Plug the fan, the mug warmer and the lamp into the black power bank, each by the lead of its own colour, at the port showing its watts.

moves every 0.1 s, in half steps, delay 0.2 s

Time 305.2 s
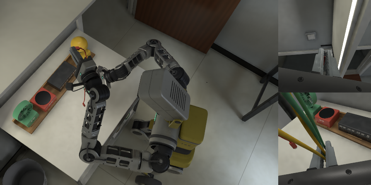C565 R469838405418554479475500597006e560827468 L461730396445497583526405514007e483790309

hold
hold
hold
hold
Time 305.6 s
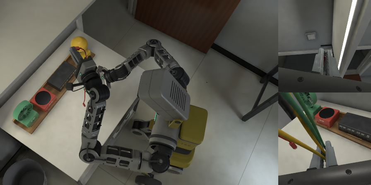C565 R469838405418554479475500597006e560827468 L461730396445497583526405514007e483790309

hold
hold
hold
hold
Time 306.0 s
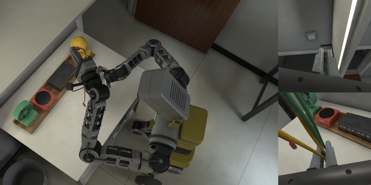C565 R469838405418554479475500597006e560827468 L461730396445497583526405514007e483790309

hold
hold
hold
hold
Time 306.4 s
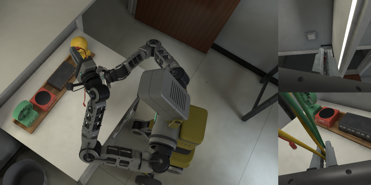C565 R469838405418554479475500597006e560827468 L461730396445497583526405514007e483790309

hold
hold
hold
hold
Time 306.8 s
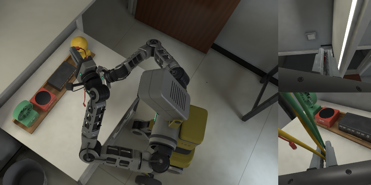C565 R469838405418554479475500597006e560827468 L461730396445497583526405514007e483790309

hold
hold
hold
hold
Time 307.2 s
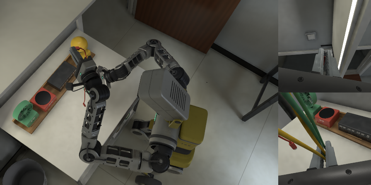C565 R469838405418554479475500597006e560827468 L461730396445497583526405514007e483790309

hold
hold
hold
hold
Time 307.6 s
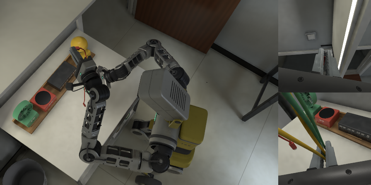C565 R469838405418554479475500597006e560827468 L461730396445497583526405514007e483790309

hold
hold
hold
hold
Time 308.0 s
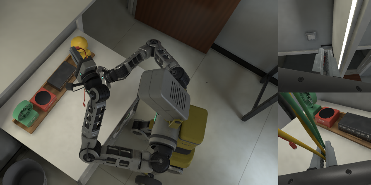C565 R469838405418554479475500597006e560827468 L461730396445497583526405514007e483790309

hold
hold
hold
hold
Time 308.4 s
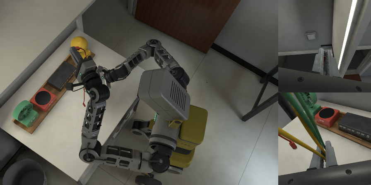C565 R469838405418554479475500597006e560827468 L461730396445497583526405514007e483790309

hold
hold
hold
hold
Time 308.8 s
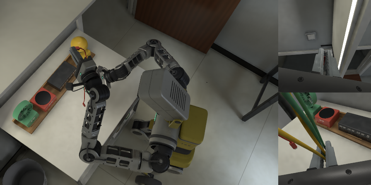C565 R469838405418554479475500597006e560827468 L461730396445497583526405514007e483790309

hold
hold
hold
hold
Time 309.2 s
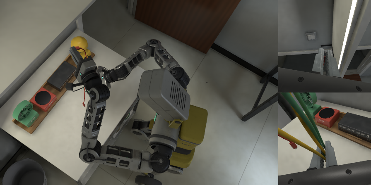C565 R469838405418554479475500597006e560827468 L461730396445497583526405514007e483790309

hold
hold
hold
hold
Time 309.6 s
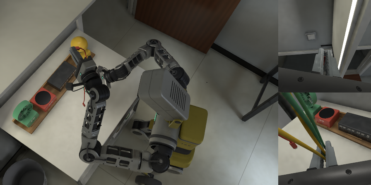C565 R469838405418554479475500597006e560827468 L461730396445497583526405514007e483790309

hold
hold
hold
hold
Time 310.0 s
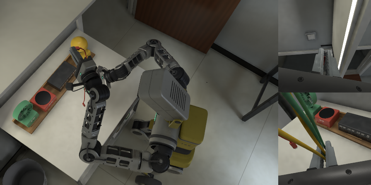C565 R469838405418554479475500597006e560827468 L461730396445497583526405514007e483790309

hold
hold
hold
hold
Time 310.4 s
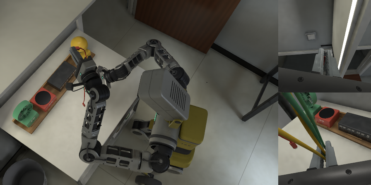C565 R469838405418554479475500597006e560827468 L461730396445497583526405514007e483790309

hold
hold
hold
hold
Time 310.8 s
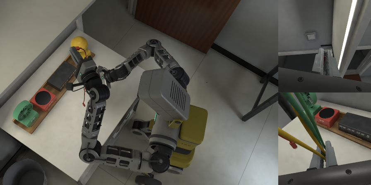C565 R469838405418554479475500597006e560827468 L461730396445497583526405514007e483790309

hold
hold
hold
hold
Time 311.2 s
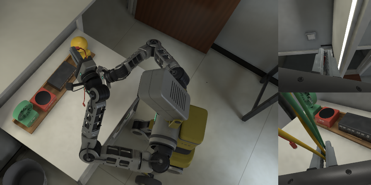C565 R469838405418554479475500597006e560827468 L461730396445497583526405514007e483790309

hold
hold
hold
hold
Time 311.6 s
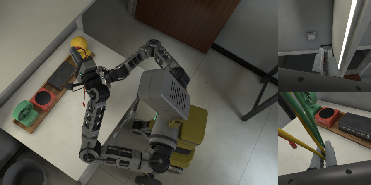C565 R469838405418554479475500597006e560827468 L461730396445497583526405514007e483790309

hold
hold
hold
hold
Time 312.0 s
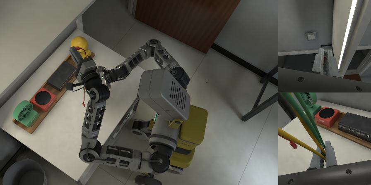C565 R469838405418554479475500597006e560827468 L461730396445497583526405514007e483790309

R514504509502498496500 L495490483498500504500
R530510519505496493500 L489480467497500508500
R535510522505494493500 L487474461497500508500e498486464
R534512521503494492500 L486474462497500508500
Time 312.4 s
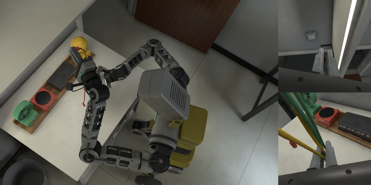C565 R471838406420556479475500597006e563825470 L460729394445497583528405515007e483789306

R534512521503494492500 L486474459497500508500
R534514521503494492500 L486474459498500510500
R533514522503494492500 L487474461498500510500
R533514522503494492500 L487474461497500508500
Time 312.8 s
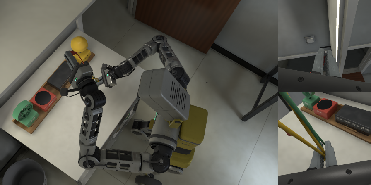C565 R479841411424561477470498595006e571820475 L457724385445495583535408518007e483787300

R535514522503494492500 L486474459497500508500
R535516522503496492500 L486472459498502510500
R535518522502496490500 L487470461499500508500
R534518524502494490500 L486472459498500507500
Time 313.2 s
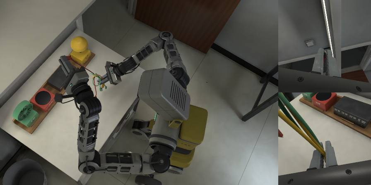C565 R485843415428565476466498594006e577816477 L454720378446495584540411521007e483785296

R534514524503494492500 L487476461497500508500
R534512521505494493500 L486478462497500508500
R534512521503494492500 L485478465497500508500
R530510519502496493500 L488480468497500508500
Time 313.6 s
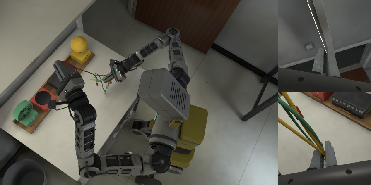C565 R493846421434570475462498593006e588809479 L451713368447492584547415522007e484782291

R518506511502498496500 L494488478
R505502503
L498500501
hold
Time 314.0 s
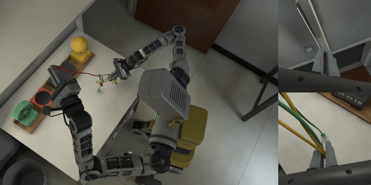C565 R499848424437573474460498592006e592805479 L449709363447491584551417523007e485781289

hold
hold
hold
hold
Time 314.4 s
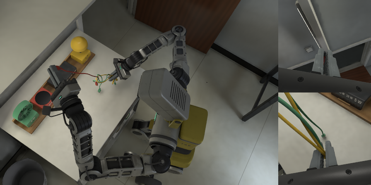C565 R499848424437573474460498592006e592805479 L449709363447491584551417523007e485781289

hold
hold
hold
hold
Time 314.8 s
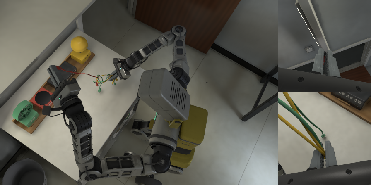C565 R498848424437573474460498592006e592805479 L449709363447491584551417523007e485781289

hold
hold
hold
hold
